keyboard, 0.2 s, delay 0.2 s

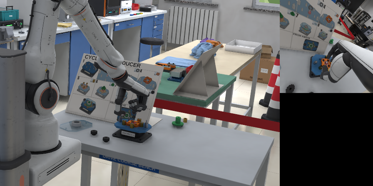R 0 625 1851, -2 100 4, 79 0 62, 19, tips 24 38 155, 24 96 157, 9 62 105, -14 57 94, -30 55 85. Base. Camera 1565, 2 27 96, 100 -7 0

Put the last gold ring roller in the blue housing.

> d22 r3 w13 q3 x1
